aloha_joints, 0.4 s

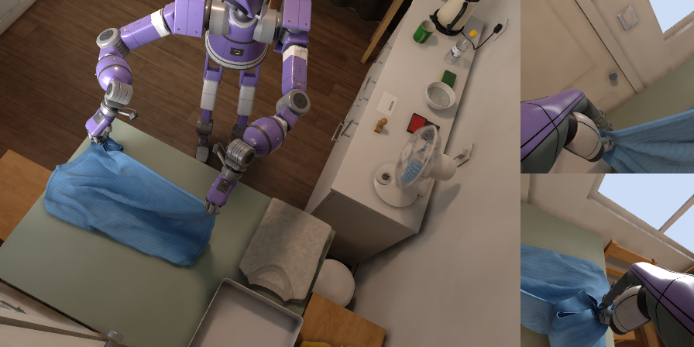R joints 46 61 -12 108 33 -96 62, 487 -444 994, 0 0 -100, 68 -73 0, 0, tips 18 47 122, 23 59 126, 4 51 124, -13 49 122. L joints 105 8 -70 52 54 -53 24, 728 -32 1083, 22 -9 -97, -90 37 -24, 0, tips 15 -47 121, 22 -58 126, 4 -55 125, -12 -49 121. Torso joints 462. Base. Camera 1186 -62 2426, -40 13 -91, -6 98 16
[1.841, 0.134, -1.219, 0.916, 0.938, -0.929, 0.425, 0.00, 0.015, -0.047, 0.121, 0.022, -0.058, 0.126, 0.004, -0.055, 0.125, -0.012, -0.049, 0.121, 0.804, 1.059, -0.207, 1.893, 0.577, -1.675, 1.087, 0.00, 0.018, 0.047, 0.122, 0.023, 0.059, 0.126, 0.004, 0.051, 0.124, -0.013, 0.049, 0.122, 0.462, 0.000, 0.000, 0.000]

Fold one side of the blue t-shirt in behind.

[1.854, 0.082, -1.208, 0.805, 0.960, -0.898, 0.365, 0.00, 0.019, -0.072, 0.108, 0.019, -0.035, 0.116, 0.005, -0.046, 0.120, -0.012, -0.049, 0.121, 0.847, 1.038, -0.232, 1.847, 0.561, -1.665, 1.061, 0.00, 0.019, 0.072, 0.108, 0.019, 0.035, 0.116, 0.004, 0.046, 0.120, -0.013, 0.049, 0.122, 0.462, -0.011, 0.005, 0.000]
